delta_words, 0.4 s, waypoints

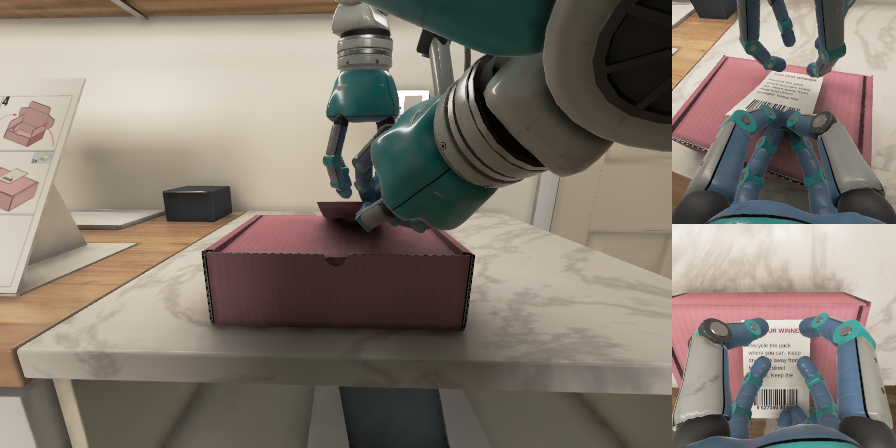R 32 39 360, 1 99 12, 68 8 -73, 40, tips 0 -27 123, 26 0 123, 0 27 123, -27 0 123. L 39 45 267, -29 42 86, 65 -56 50, 0, tips 0 6 123, 7 0 122, 0 -7 123, -8 0 123. Base. Head 4 14. Camera 160, 0 24 97, 100 0 0

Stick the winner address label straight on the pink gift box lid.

R left 6 down 10 near 10 tipnear 3 open 1t500500500i500500500m500500500r500500500 L down 16 near 7 tipaway 0t500494497i493500496m500508496r508500496 B500500500
